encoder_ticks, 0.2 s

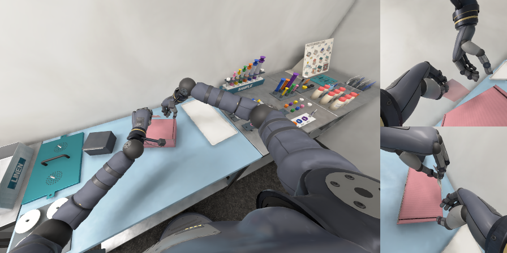R joints 65 31 -66 84 66 -62 3, 623 -88 1017, -2 -2 -100, 72 69 -3, 25, tips 15 27 125, 21 67 126, 4 67 126, -12 67 122, -28 69 109. L joints 32 24 -54 103 -35 -40 67, 625 14 1054, 76 -21 -61, -57 23 -79, 0, tips 16 -40 123, 21 -51 125, 4 -51 126, -12 -48 121, -28 -49 109. Torso joints 799. Base. Head -19 50. Camera 123 -26 1506, 61 -21 -76, -33 -94 0
2789,2404,1293,3005,2798,1344,2087,25,15,27,125,21,67,126,4,67,126,-12,67,122,-28,69,109,2407,2317,1431,3224,1652,1590,2813,0,16,-40,123,21,-51,125,4,-51,126,-12,-48,121,-28,-49,109,799,0,0,2048,1829,2612

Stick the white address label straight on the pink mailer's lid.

2790,2401,1293,3001,2800,1344,2082,25,15,27,124,21,66,125,4,66,125,-12,67,122,-28,69,109,2392,2310,1437,3207,1626,1608,2827,0,16,-51,119,20,-45,122,5,-47,123,-12,-48,121,-28,-49,109,799,0,0,2048,1831,2613
